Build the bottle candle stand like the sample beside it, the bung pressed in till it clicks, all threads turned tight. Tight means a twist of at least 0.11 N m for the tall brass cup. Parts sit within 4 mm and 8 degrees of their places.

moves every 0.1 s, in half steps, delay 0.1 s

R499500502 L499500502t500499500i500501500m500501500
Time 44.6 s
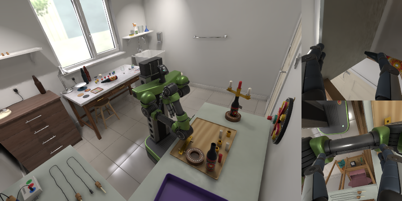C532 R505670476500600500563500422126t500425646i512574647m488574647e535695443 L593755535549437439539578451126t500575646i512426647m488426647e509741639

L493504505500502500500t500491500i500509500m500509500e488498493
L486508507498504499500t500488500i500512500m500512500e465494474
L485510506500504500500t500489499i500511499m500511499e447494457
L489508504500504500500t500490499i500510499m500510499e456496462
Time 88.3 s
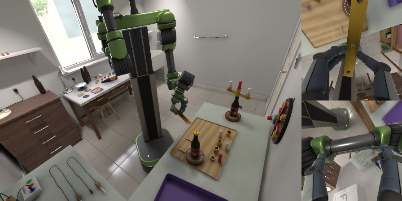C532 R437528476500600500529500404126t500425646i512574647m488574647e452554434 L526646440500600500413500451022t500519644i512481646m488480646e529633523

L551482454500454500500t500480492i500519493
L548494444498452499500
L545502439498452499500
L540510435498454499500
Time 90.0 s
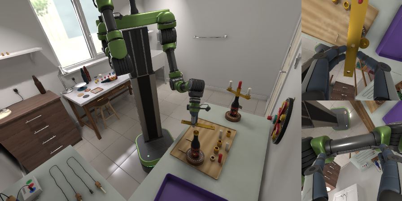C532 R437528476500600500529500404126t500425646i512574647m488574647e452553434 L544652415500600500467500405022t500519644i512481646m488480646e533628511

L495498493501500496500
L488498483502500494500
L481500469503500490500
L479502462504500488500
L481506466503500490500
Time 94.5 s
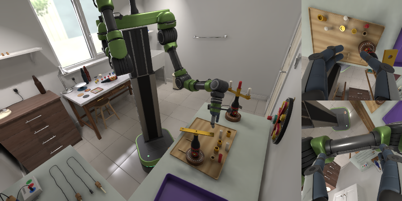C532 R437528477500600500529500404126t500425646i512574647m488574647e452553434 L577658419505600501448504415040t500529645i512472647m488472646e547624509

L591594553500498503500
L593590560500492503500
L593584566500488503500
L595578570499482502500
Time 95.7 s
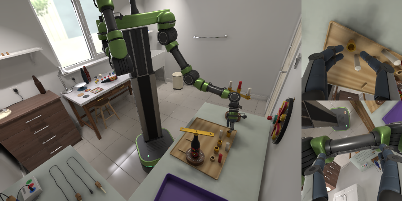C532 R437528477500600500529500404126t500425646i512574647m488574647e452554434 L620701447499600500468500405040t500529645i512472647m488472646e564622518

hold
hold
hold
hold
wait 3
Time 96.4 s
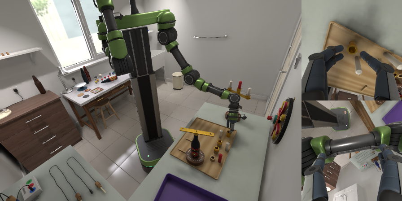C532 R437528477500600500529500404126t500425646i512574647m488574647e452554434 L621704447500600500470500405040t500529645i512472647m488472646e564621518

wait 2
L493514499
L491532498
L493542496
L496540499
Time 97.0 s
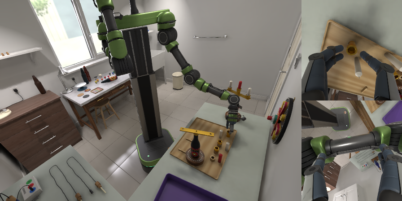C532 R437528477500600500529500404126t500425646i512574647m488574647e452554434 L620708447499600500470500405040t500529645i512472647m488472646e565621517

L497524500
L497512503
hold
hold
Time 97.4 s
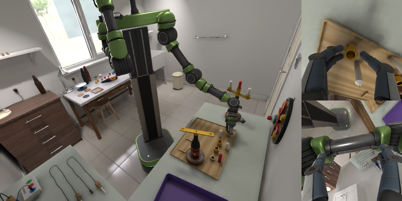C532 R437528476500600500529500404126t500425646i512574647m488574647e452554434 L620712447499600500470500405040t500529645i512472647m488472646e567618515

hold
hold
Lt500492500i500509500m500508500
Lt500488500i500512500m500512500
Lt500489500i500511500m500511500
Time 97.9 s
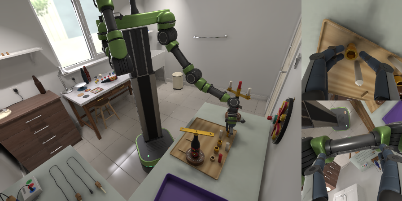C532 R437528477500600500529500404126t500425646i512574647m488574647e452554434 L620712447500600500470500405032t500525645i512476647m488476646e567618515

Lt500494499i500505499m500505499
Lt500487494i500510496m500509496
Lt500478489i500517492m500516493
Li500518492m500516493
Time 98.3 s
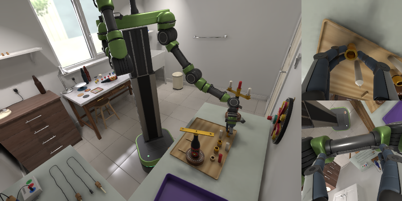C532 R437528477500600500529500404126t500425646i512574647m488574647e452554434 L620712447500600500470500405022t500519645i512481647m488481646e567618515

Lt500478490i500520492m500519493
Lt500479491
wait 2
R496496502 L497492500e500492497
R496484502e500488500 L497480500e500482497
R496464502e500470500 L497460500e497470500
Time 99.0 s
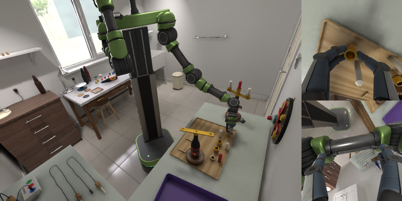C532 R437528477500600500529500404126t500425646i512574647m488574647e452553434 L620712447500600500470500405020t500518644i512481646m488481646e567618515

R496446502e500450500 L497442503e495462503
R496442505e500446500 L497436503e495456503
R496446505e500452500 L497442503e497452500
R496452505e500458500 L497448503e500450497
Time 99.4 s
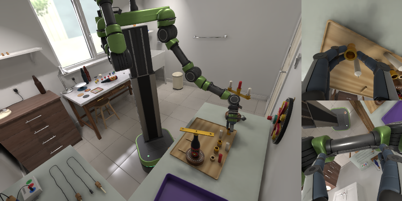C532 R437521476500600500529500404126t500425646i512574647m488574647e452546434 L620705446500600500470500405020t500518644i512481646m488481646e566613516

R496454502e497460500 L496450502e503448497
R496454502e497460500 L497450500e504446495
R496456502e497462500 L497452500e505444494
R496466502e499472502 L497462500e509440489
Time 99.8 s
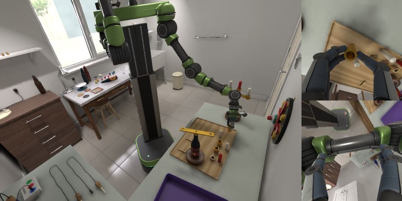C532 R437513477500600500529500404126t500425646i512574647m488574647e452538434 L620696447500600500470500405020t500518644i512481646m488481646e566606516

L497478503e509456489
L497490503e506474492
Le504492495
hold
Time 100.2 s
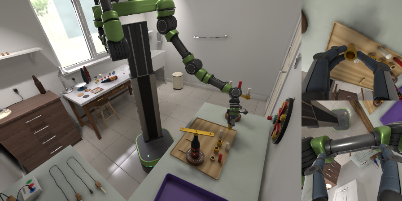C532 R437508477500600500529500404126t500425646i512574647m488574647e452534434 L620692447500600500470500405020t500518644i512481646m488481646e567598515

hold
hold
L493478499498496499500
L487458494498494499500
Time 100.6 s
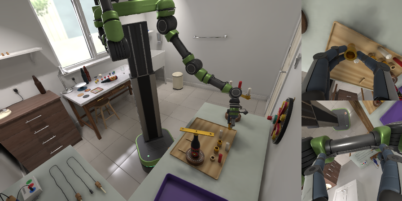C532 R437508476500600500529500404126t500425646i512574647m488574647e452534434 L620692446500600500470500405020t500518644i512481646m488481646e567599515

L466438482498492499500
L446428469
L419430454501496498500
L402434443
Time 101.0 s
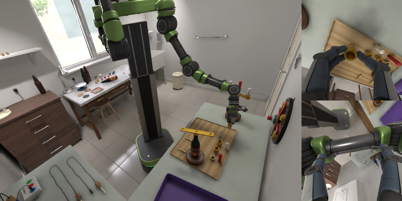C532 R437508477500600500529500404126t500425646i512574647m488574647e452534434 L616684444500600499473499404020t500518644i512481646m488481646e560604519

L390440439500498500500
L387442439
L386440443
L388436447500498500500
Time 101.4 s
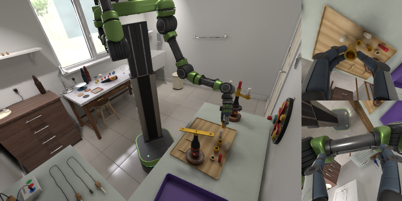C532 R437508476500600500529500404126t500425646i512574647m488574647e452534434 L600674434501600500474500403020t500518644i512481646m488481646e550608519

L390428451
L393422457500496500500
L394416462
L397412465499496502500
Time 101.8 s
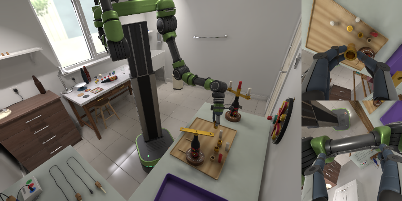C532 R437508476500600500529500404126t500425646i512574647m488574647e452534434 L583665426501600500475500403020t500518644i512481646m488481646e543609518

L399410466499496502500
L397412465500496500500
L395420458500496500500
L393434451t500480492i500521492m500520492
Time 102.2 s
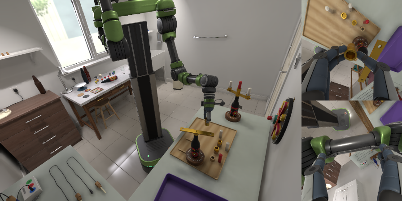C532 R437508476500600500529500404126t500425646i512574647m488574647e452534434 L564649419501600499478500402020t500518644i512481646m488481646e537610516

L401458447
L414480448
L439500458500498500500
L462512474
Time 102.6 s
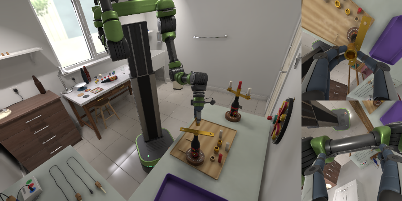C532 R437508476500600500529500404126t500425646i512574647m488574647e452534434 L549640411501600500479500402020t500519644i512481646m488481646e533607509

L482512488
hold
hold
hold
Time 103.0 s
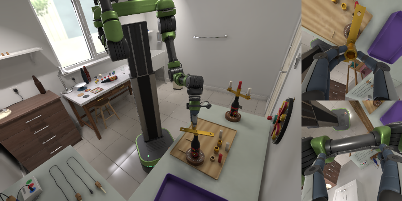C532 R437508476500600500529500404126t500425646i512574647m488574647e452534434 L542642406501600500480500402020t500519644i512481646m488482646e531606507

hold
hold
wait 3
L502498504
hold
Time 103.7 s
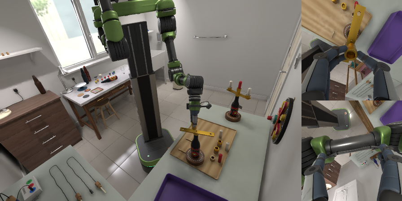C532 R437508476500600500529500404126t500425646i512574647m488574647e452534434 L542642406501600500480500402020t500519644i512481646m488482646e531606507

hold
hold
hold
L503498503502500501500
L509500502503500503500
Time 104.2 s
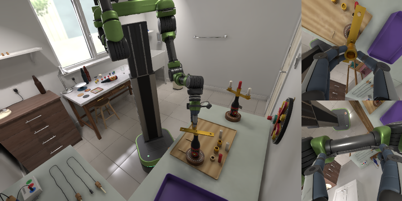C532 R437508476500600500529500404126t500425646i512574647m488574647e452534434 L542643406501600500480500402020t500519644i512481646m488482646e531606507

L513502500
L513502500503500503500
L511504499503500503500
L510506500503500503500
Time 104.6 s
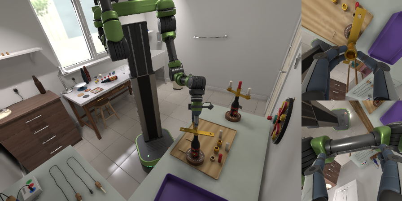C532 R437508476500600500529500404126t500425646i512574647m488574647e452534434 L544643406500600502480502402020t500519644i512481646m488482646e532605506

L509508502503500503500
L506508502
L503508503
L502510501
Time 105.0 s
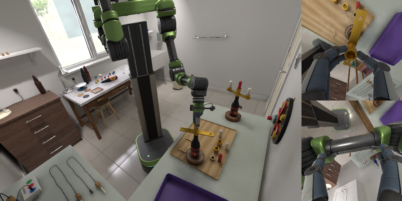C532 R437508476500600500529500404126t500425646i512574647m488574647e452534434 L546645406498600504480503402020t500519644i512481646m488482646e533604505

L499510502
L499512502
L497512503
hold
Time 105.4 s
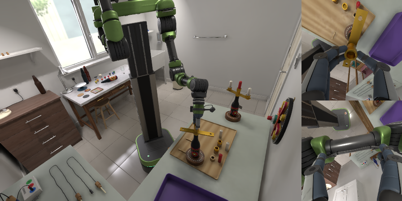C532 R437508476500600500529500404126t500425646i512574647m488574647e452534434 L546647405498600504480503402020t500519644i512481646m488482646e533604505

L500504503
L500498503
hold
hold
hold
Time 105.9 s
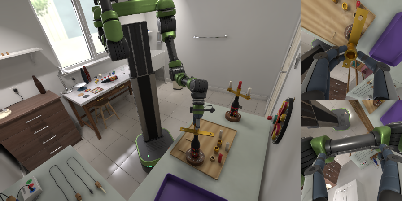C532 R437508476500600500529500404126t500425646i512574647m488574647e452534434 L546648405498600504480503402020t500519644i512481646m488482646e533605505

hold
hold
L500498503500540500500t500481493i500518493m500518493
L499498504500580500500t500484494i500516494m500516494
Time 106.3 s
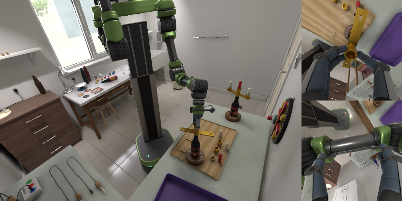C532 R437508476500600500529500404126t500425646i512574647m488574647e452534434 L546648405498600504479503402020t500519644i512481646m488482646e533605505

L500498503500610500500t500485495i500515494m500514494
L499498502500620500500t500487496i500514495m500513495
L499498502500622500500i500513495m500512495
L499498502500624500500t500488496i500512496m500511496
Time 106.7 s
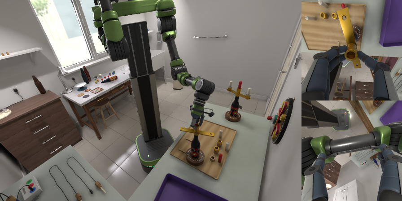C532 R437508476500600500529500404126t500425646i512574647m488574647e452534434 L546648406501600504427504432021t500520645i512481646m488482646e537601500

L500498503502624501500
L499498504502624501500t500489496
L499498504502624501500t500489497i500511496m500510496
L497498503502616501500
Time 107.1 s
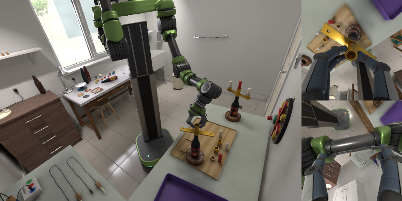C532 R437508476500600500529500404126t500425646i512574647m488574647e452534434 L546648406504600502400504497021t500520645i512481646m488482646e540593491

L497498503502582501500
L497498503500544500500
hold
hold
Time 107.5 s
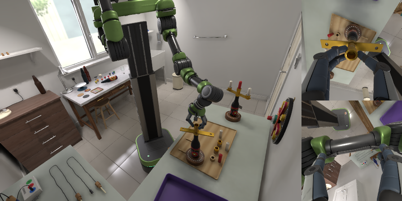C532 R437508476500600500529500404126t500425646i512574647m488574647e452534434 L546648406504600501409503541022t500520645i512482646m488482646e540584483

L500498503500500500500
hold
hold
hold
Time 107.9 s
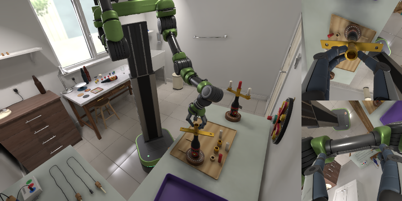C532 R437508476500600500529500404126t500425646i512574647m488574647e452533434 L546648406503600501409503542022t500520645i512482646m488482646e540584482

L500500503498496499500t500494498i500505498m500505498
L500500503498486499500t500501500i500501500m500501500
L500500503498450499500t500502500i500499500m500499500
L500498503500410500500t500502500i500497500m500497500
L500498503500380500500t500503500i500495500m500496500
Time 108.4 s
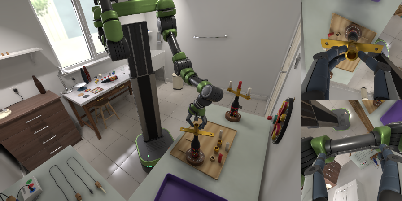C532 R437508476500600500529500404126t500425646i512574647m488574647e452534434 L546648406504600501407503537024t500522645i512481646m488481646e540586484

L500498503500368500500i500496500
L500498503499366502500
L497498503499364502500m500499500
L497498503499364502500i500499500m500499500
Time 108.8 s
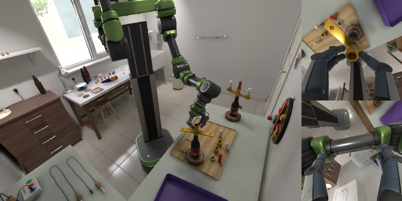C532 R437508476500600500529500404126t500425646i512574647m488574647e452534434 L546648406503600504407504463031t500525645i512477646m488477646e539596494

L497498503500366500500m500499500
L499498502498366499500i500499500m500499500
L499498502498372499500m500499500
L498498499497408500500
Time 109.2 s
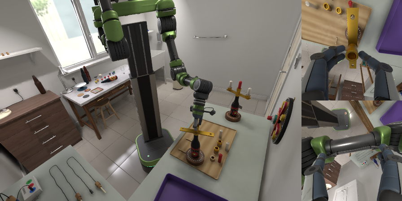C532 R437508476500600500529500404126t500425646i512574647m488574647e452534434 L546648406499600505461504408032t500526645i512476646m488476646e535603503

hold
L499498502
hold
hold
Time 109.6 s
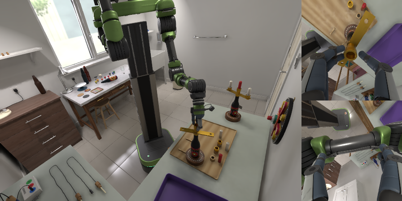C532 R437508476500600500529500404126t500425646i512574647m488574647e452534434 L546648405497600503501503400033t500526645i512475646m488476646e532605506

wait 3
L497498503
hold
hold
Lt500495500i500504500m500504500
L500500503500504500500
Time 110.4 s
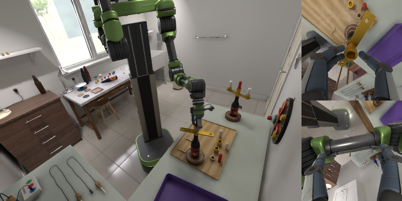C532 R437508476500600500529500404126t500425646i512574647m488574647e452534434 L546648405497600503500503400033t500525645i512476646m488476646e532605506

L500500503500508500500t500495500i500504500m500504500
L500498503500520500500t500499500i500504500m500504500
L499498504500554500500i500505500m500499500
L497500503500592500500t500496499i500502500m500501500
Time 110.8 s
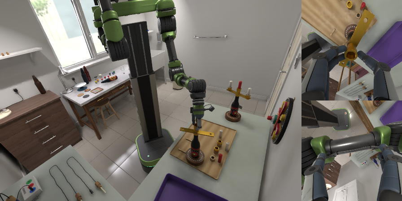C532 R437508476500600500529500404126t500425646i512574647m488574647e452534434 L546648405498600504493503400025t500522646i512479647m488479646e532605506

L497500503500618500500t500490497i500504499m500505499
L499498502500630500500t500487495i500506497m500508497
L499498502499632502500i500507497m500509497
L499496502499634502500t500489496i500508497m500509497
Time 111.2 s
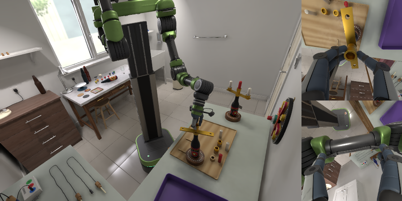C532 R437508476500600500529500404126t500425646i512574647m488574647e452534434 L546648406501600505434504425022t500519645i512480646m488480646e536602501

L499496502499632502500i500509497m500510497
L499496502499632502500
L500496503499632502500
L497496503500626503500
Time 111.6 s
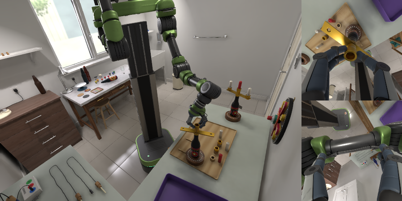C532 R437508476500600500529500404126t500425646i512574647m488574647e452534434 L546648406504600503400504493022t500519645i512481646m488480646e539593491

L497496503502590501500
L496496505502548501500
hold
L499496504
